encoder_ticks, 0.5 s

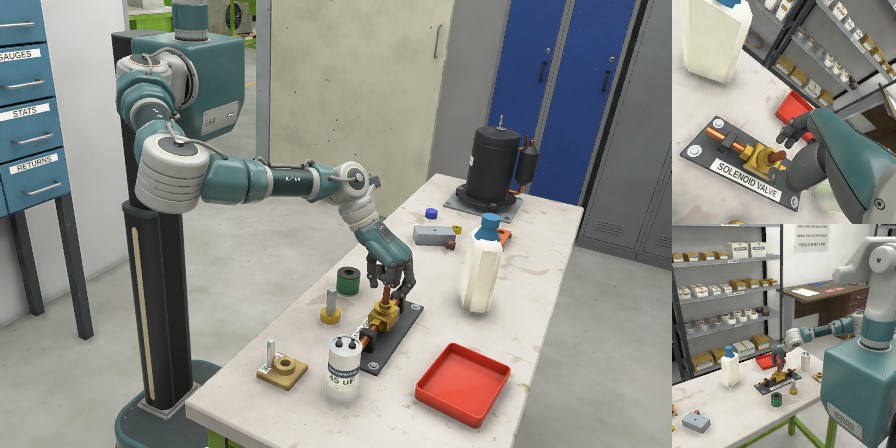R joints 78 44 -96 103 43 -65 75, 592 -115 948, -1 1 -100, 100 -5 -1, 36, tips 15 20 125, 24 70 126, 6 71 126, -10 40 66, -21 39 60. Torso joints 765. Base. Camera 854 -996 1525, -36 82 -44, 90 43 7
2940,2548,960,3216,2534,1313,2903,36,15,20,125,24,70,126,6,71,126,-10,40,66,-21,39,60,765,0,0,2048

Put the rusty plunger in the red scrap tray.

2940,2548,960,3217,2534,1313,2903,15,15,29,125,24,56,126,7,59,126,-10,40,66,-21,39,60,765,0,0,2048
